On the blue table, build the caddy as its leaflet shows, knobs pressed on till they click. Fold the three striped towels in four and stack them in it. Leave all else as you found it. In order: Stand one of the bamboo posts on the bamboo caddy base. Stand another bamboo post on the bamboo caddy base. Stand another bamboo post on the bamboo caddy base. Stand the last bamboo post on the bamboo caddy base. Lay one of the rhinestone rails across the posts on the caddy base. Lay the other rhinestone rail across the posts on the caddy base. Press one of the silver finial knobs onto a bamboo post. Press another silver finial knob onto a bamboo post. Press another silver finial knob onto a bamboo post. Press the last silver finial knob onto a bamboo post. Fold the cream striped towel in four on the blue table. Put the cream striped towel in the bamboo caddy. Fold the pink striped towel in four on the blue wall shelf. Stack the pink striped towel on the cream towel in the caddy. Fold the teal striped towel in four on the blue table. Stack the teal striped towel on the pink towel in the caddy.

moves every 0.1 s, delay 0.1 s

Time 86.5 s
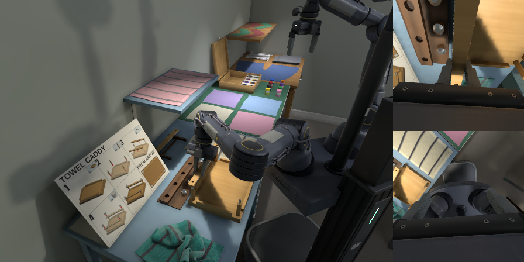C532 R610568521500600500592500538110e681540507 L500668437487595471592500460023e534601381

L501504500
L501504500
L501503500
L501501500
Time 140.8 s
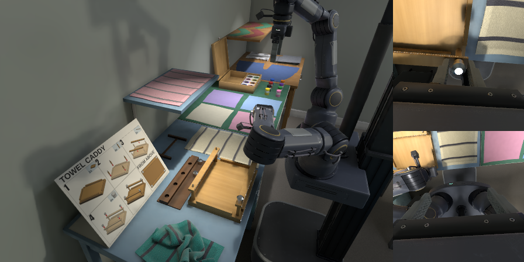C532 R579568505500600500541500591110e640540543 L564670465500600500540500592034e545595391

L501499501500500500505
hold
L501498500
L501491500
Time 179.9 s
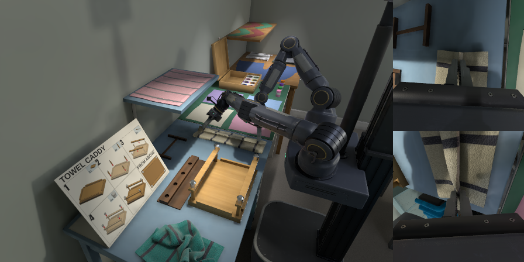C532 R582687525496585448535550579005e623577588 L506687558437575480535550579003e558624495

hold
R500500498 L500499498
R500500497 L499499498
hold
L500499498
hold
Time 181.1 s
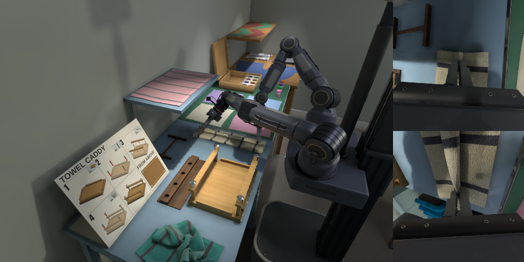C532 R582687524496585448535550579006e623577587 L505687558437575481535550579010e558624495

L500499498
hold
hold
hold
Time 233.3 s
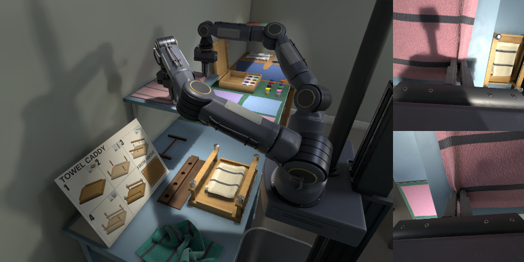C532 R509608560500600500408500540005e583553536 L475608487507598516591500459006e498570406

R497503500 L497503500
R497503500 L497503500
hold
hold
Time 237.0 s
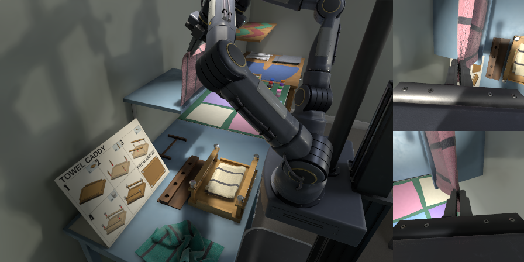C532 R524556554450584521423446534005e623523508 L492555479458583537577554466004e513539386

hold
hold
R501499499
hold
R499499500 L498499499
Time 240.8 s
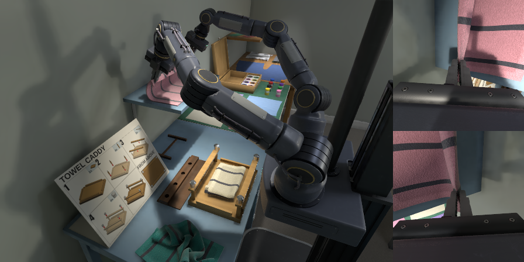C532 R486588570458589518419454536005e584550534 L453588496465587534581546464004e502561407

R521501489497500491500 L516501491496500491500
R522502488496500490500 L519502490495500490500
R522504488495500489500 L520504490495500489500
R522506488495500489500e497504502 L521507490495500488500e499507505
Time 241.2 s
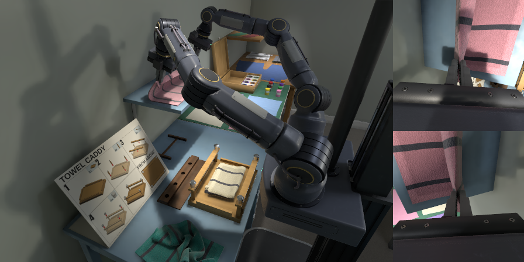C532 R494589567469594514414466538005e585548533 L459589493476593529586534462004e502561408

R523509489495500488500e497505503 L522510488495500488500
R521511490495500488500 L521511488495500488500
R519511490495500489500 L520510490495500489500
R517510491495500491500 L517511491495500490500
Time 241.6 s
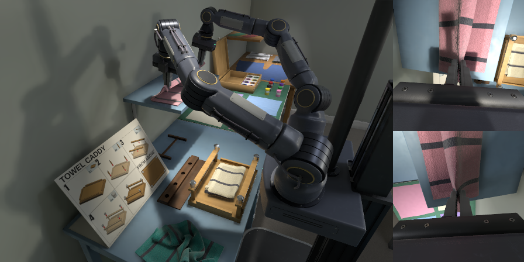C532 R503593563485599507410484540005e585549534 L468593490492597523590517460004e501563408

R516509492496500491500 L516510492496500491500
R513507493497500493500 L513508493497500493500
R508505494498500495500 L509505494498500495500
R505502497
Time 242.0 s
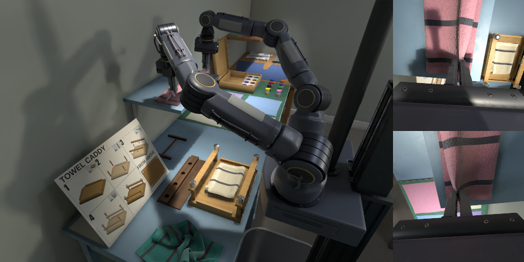C532 R509597560498600501408498540005e584550534 L474597487504598517592503460004e500565408

R502500498 L502500498499500499500
hold
hold
hold
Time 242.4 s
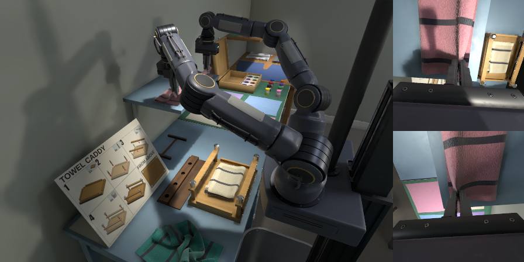C532 R510598559500600500408500540005e584550534 L476598486507599516592500460004e500565409

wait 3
R499494499501500501500 L499494499
R497488500501500502500 L496488500501500501500
R494482502502500504500 L494483502502500503500
R492480503502500505500 L491481503502500505500
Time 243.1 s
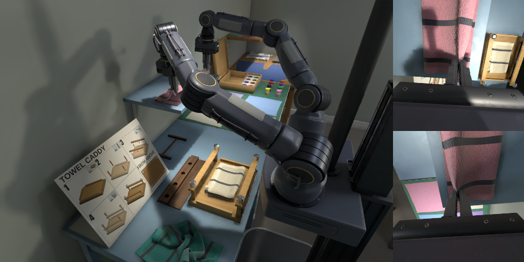C532 R509596560499600501408498540005e584549534 L474596487506598516592501460004e501564410

R490482504502500505500 L488482504502500506500
R488487505503500506500 L486487505503500506500
R482494507504500507500 L481495507504500508500
R477498509504500509500 L478499509504500509500
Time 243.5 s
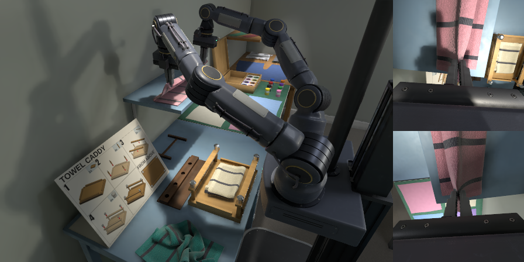C532 R505589562491600504409490540005e582549532 L469589489498598520591510460004e505561414

R477503509504500509500 L477502509504500509500
R482504507503500507500 L481504507503500507500e500508506
R494506501501500502500 L494507501501500502500e497509503
R506509496499500496500 L506510496499500497500
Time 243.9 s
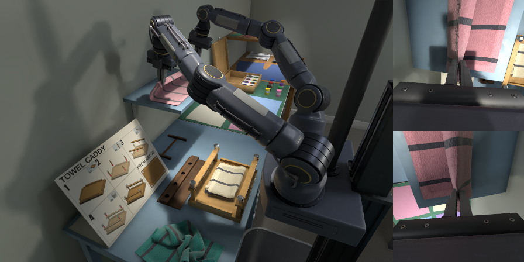C532 R496590566480598509411478539005e579551532 L460590493487596524589522461004e506562417

R515511493497500492500 L515510492497500493500
R518512491496500491500 L518511490496500491500
R518511491496500491500 L518511490496500491500
R517509491496500491500 L517510491496500491500
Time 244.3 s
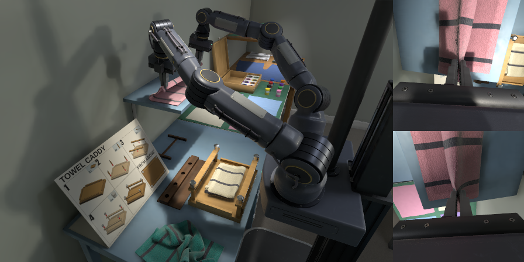C532 R500595564488599505409487540005e579552533 L464594491495598521591513460004e504565415

R514506492497500493500 L514507493497500492500
R510505494498500495500 L510505494498500494500
R506501496499500497500 L506502495
L503500497499500499500
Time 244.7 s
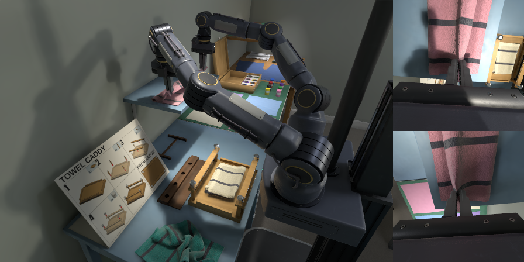C532 R505598562499600501408498540005e579552533 L470598489506598516592501460004e503566415

R501499498
hold
hold
hold
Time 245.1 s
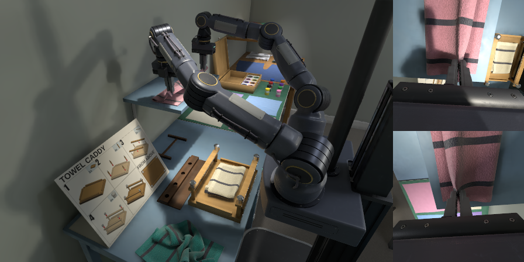C532 R506599561500600500408500540005e579552533 L470598489507599516592500460004e503566415

L501500497
hold
L501500498500500499500
hold
hold
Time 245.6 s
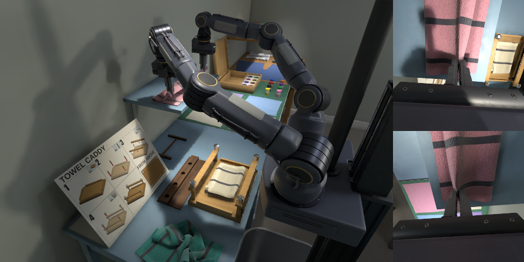C532 R506599561500600500408500540005e579552533 L470598489507599516592500460004e503566415

hold
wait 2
R502501498 L502501497
R503503498 L504503496
R504505497 L505506496
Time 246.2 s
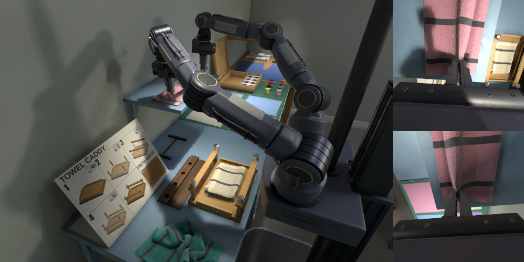C532 R506599561500600500408500540005e579552533 L471599488507599516592500460004e502567414

R505507496e504504505 L506508496
R505508497 L506508496
R504509498 L506507497
R503508498 L504508497
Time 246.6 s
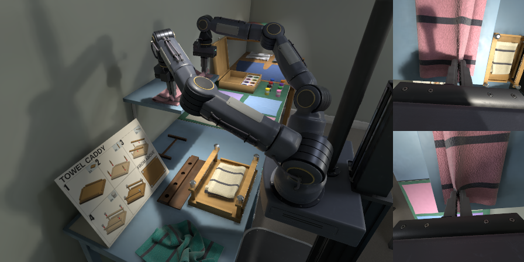C532 R508603561500600500408500540005e582553535 L473602488507599516592500460004e500568411

R502507498 L503508497
R502506498 L502507498
R502504498 L501504498
L501502498
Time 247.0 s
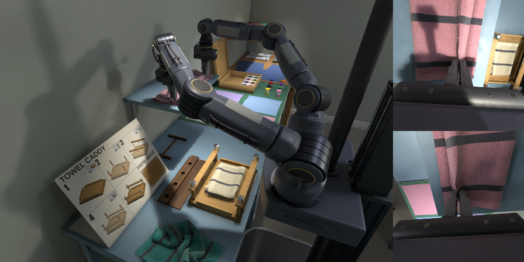C532 R508606560500600500408500540005e583553536 L474606487507599516592500460004e499569408

hold
hold
hold
R502499498500500500504 L502499498500500500510
R503500498500500500515 L503499497500500500517
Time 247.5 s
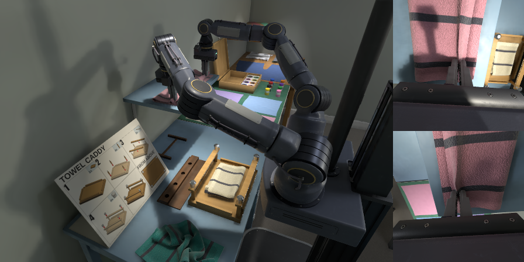C532 R508606560500600500408500540005e583553536 L474606487507599516592500460004e499569408

R504499497 L505499496
R505499496500500500527 L506499496500500500528
R506498496 L506499496
R507498496500500500520 L506499496500500500523
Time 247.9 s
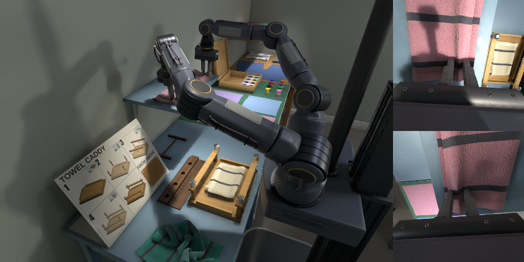C532 R510606560500600500408500540028e585552536 L475606486507599516592500460024e498569406

R506499496 L506499496
R505498496 L506498496500500500503e498503498
R504493497 L504493497
R503488498500500500504 L502489498
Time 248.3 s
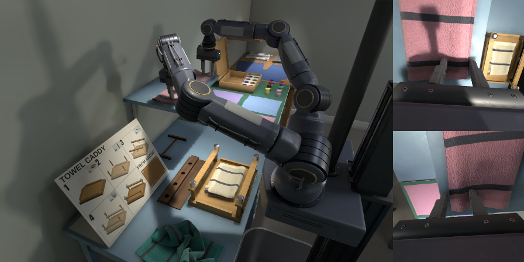C532 R512606559500600500408500540040e587551536 L478605485507599515592500460043e497569404

R502486498 L502486498
R501487498 L502487498
R501492498 L501492499
L501497499
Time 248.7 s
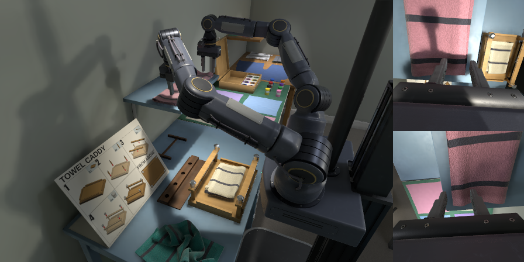C532 R513601559500600500408500540044e587549535 L478600485507599515592500460043e499567405

R501499499
hold
L501499497
R500498498500502500500 L501498495500499500500
R499497497500504500500 L502496491500497500500
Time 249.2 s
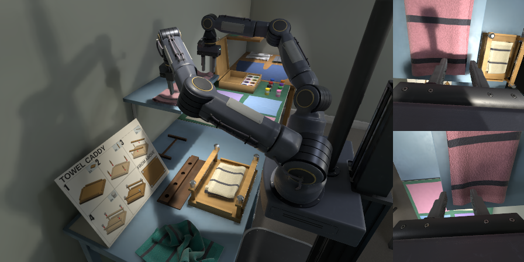C532 R513601559500600500408500540044e587549535 L478600485507599515592500460043e499566405

R498496495500507500500 L504494484499494500500
R496496493500511500503 L505492477499491501500
R495495492501514500500 L506491472498488501500
R494494492501515500504 L506491468498487500497e497492471
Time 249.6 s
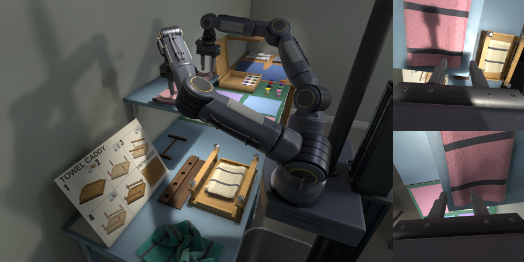C532 R511600557500600499413500550044e586548534 L479598479505599515595500468043e498564399

R494494492500516500500 L507491467498486500500e498493470
R493496491500517500500 L507492465498485500500e500491469
R493497491500517500500 L508494465497486500500e503490470
R493497490500516500503 L508495466497486500500e504490471
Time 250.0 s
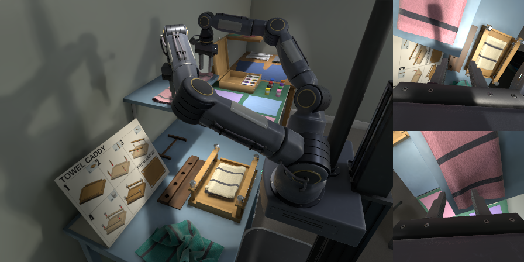C532 R508598554500600500427500569048e583547532 L482595466501599513599500488040e497560385

R494498490500515500500 L508498467498486500500e504492471
R494499490500515500500 L508500467498486500500
R493500490500514500500 L508502466498487499500
R491499489500514501500 L508503465497486499500
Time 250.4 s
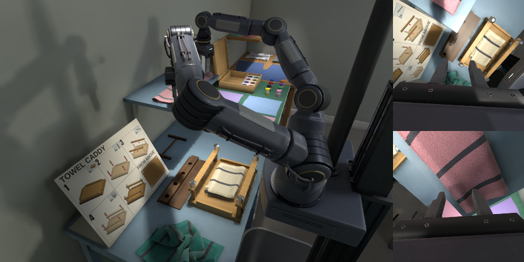C532 R505597550500600500446500584051e581547530 L485594452499600509600501509040e500555372

R491499488500516501500 L508505463497485499500
R491499487500516500503 L509506463497485499500e512494468
R491499487500516500500e489504497 L510507461498485499500e514495468
R490499487500515500504 L510508461498485499500e517493468
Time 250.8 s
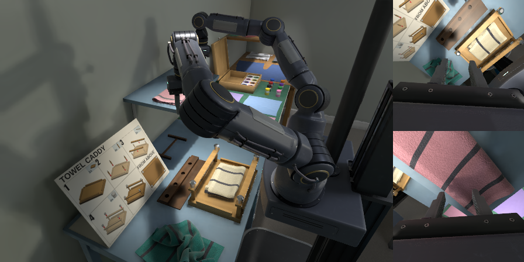C532 R501597546500600500466500594051e577547528 L489596437498600505595500530040e505551358

R491499487500515500500 L510508461498484499500e520492469
R491499486500515500503 L510509462498484499500e522492470
R491500487500515500500 L510510463498485499500e524493472
R491499487500514500500 L510510463498486499500e525494473
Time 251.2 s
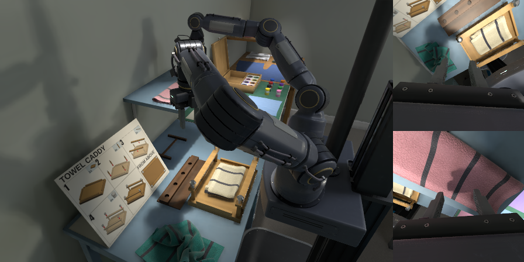C532 R497597540500600500488500599057e574547526 L493600421498600502586500552040e514548344

R492499488500513500500 L509511464499486499500e525495474
R492499488500513500500 L510511465499486499497e526495475
R492500490500512501500 L510512466499487499500e526497477
R493501490500511501500 L510514466500488500497e527500477
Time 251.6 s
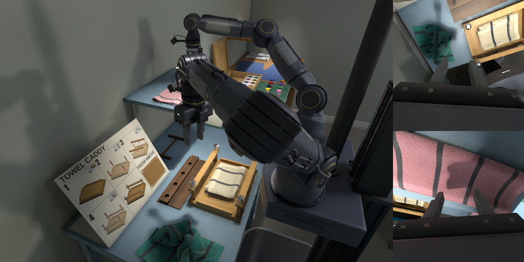C532 R493597535500600500508500600057e570548523 L497605405500600500573500568040e526545332

R493502489500511500500 L510518465500488500500e528503477
R493504488500512500500 L511522463500487500500e529505476
R493506489500512500500 L511525463500486500500e527509476
R493506490500511500500 L511525465500487500500
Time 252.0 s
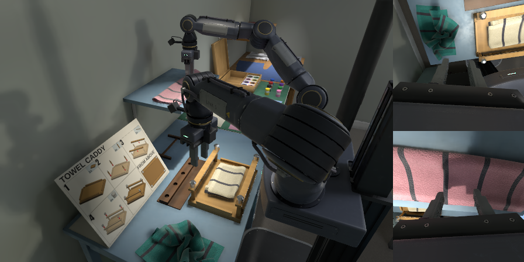C532 R489598530500600500525500597057e566548521 L501613390500600500559500581037e539546322

R494507491500509500500 L510524468499489500500
R495506492500508500500 L509521472499491500500
R497505494500506500500 L507516479500493500500
R498503496500504501500 L505511487500495500500
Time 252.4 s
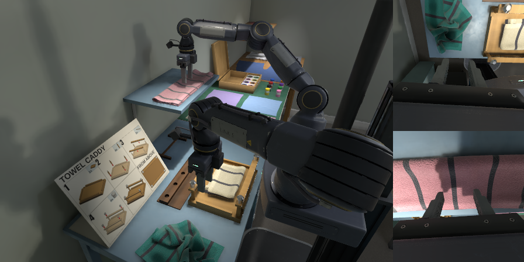C532 R486601526500600500539500592057e564549519 L505624377500600500544500590037e549550314

L503504494
hold
R502499501500500500500 L501499500
hold
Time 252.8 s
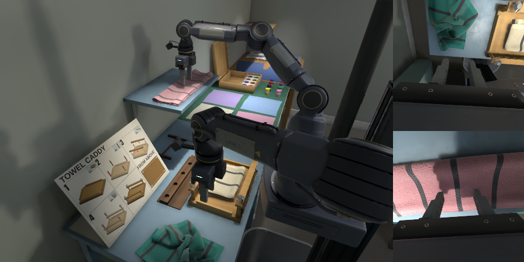C532 R485602525500600500542500591057e563549519 L506627373500600500540500592037e552552312

R501500500
R500502500
R500506500
R500509501
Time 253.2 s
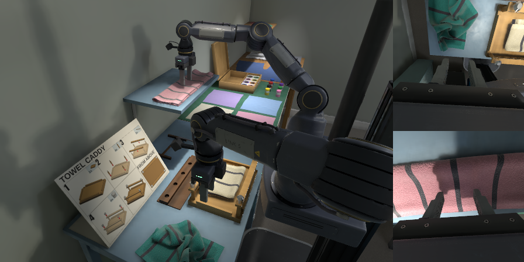C532 R485603525500600500542500591057e563550519 L506627373500600500540500591037e552552312

R500510501
R500509501
R500507500
R501505500
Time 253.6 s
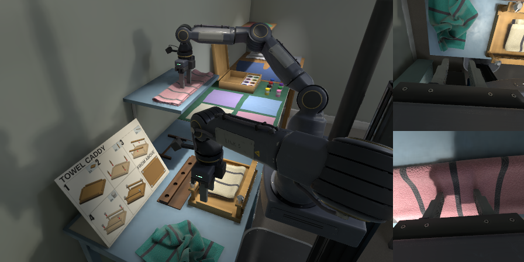C532 R484607526500600500542500591057e563551520 L506627373500600500540500591037e552552312

R501504500
hold
hold
R501503500500500500496
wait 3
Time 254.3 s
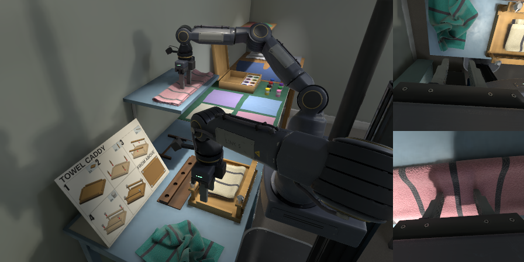C532 R484608526500600500542500591057e563551520 L506627373500600500540500591037e552552312

R502503500500500500497
hold
R501503500500500500497
hold
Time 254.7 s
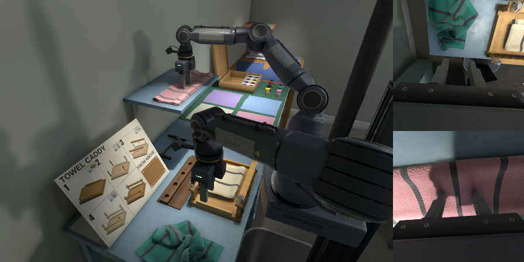C532 R484608526499600500543500591050e563551520 L506627373500600500540500591037e552552312

R501503500500500499495
hold
hold
R502503500500500500495
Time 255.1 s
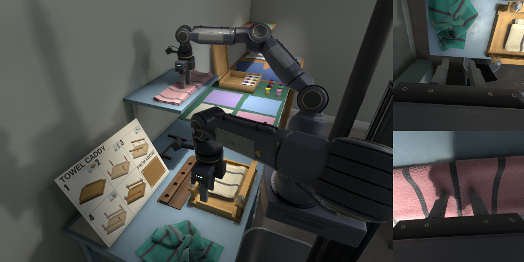C532 R484608526500600500543500590043e562551520 L506627373500600500540500591037e552552312

hold
hold
hold
R502503500500500500495
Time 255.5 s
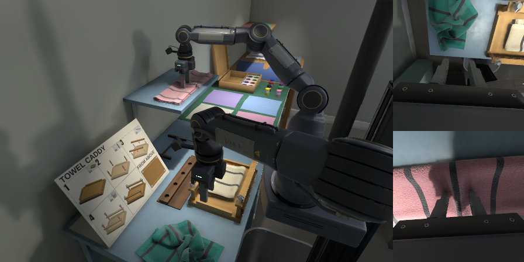C532 R484608526500600500543500590038e563551520 L506627373500600500540500591037e552552312

hold
hold
hold
R502503500499500499495
hold
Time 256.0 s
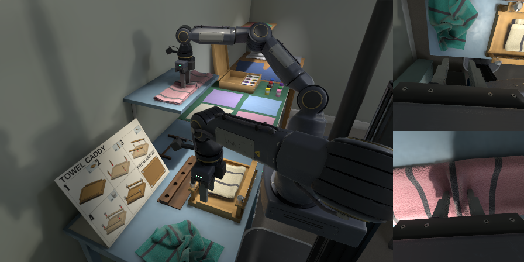C532 R484608526499600501543500590033e563551520 L506627373500600500540500591037e552552312

R501503500500500500500
hold
R502503500500500500495
hold
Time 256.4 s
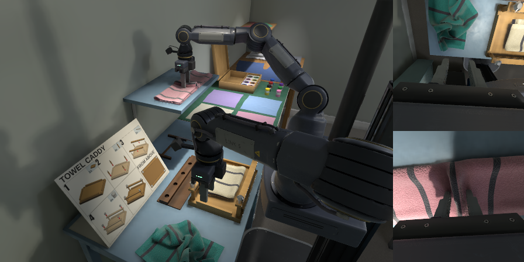C532 R484608526500600500543500590029e563551520 L506627373500600500540500591037e552552312

hold
hold
R501503500500500499495
hold
hold
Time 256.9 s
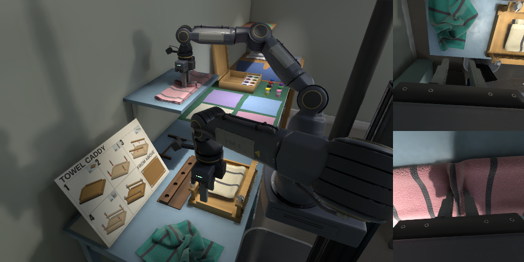C532 R484608526500600500543500590020e563551520 L506627373500600500540500591037e552552312

hold
R502503500500500500495
hold
hold
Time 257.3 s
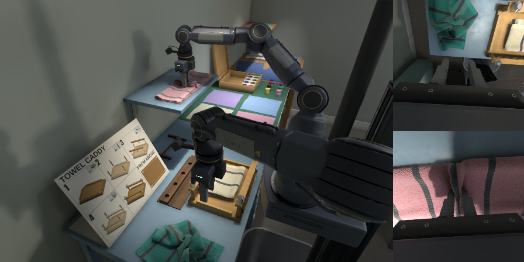C532 R484608525500600500543500590015e563551520 L506627373500600500540500591037e552552312

hold
R502503501500500500495
hold
hold
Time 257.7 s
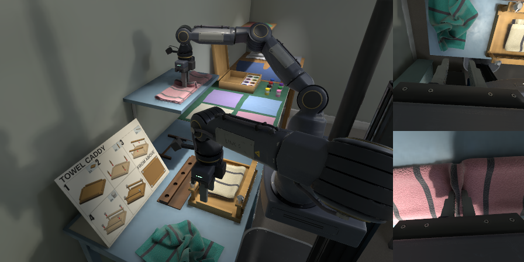C532 R484608526500600500543500590012e563551520 L506627373500600500540500591037e552552312

hold
R501503500500500499495
hold
hold
hold
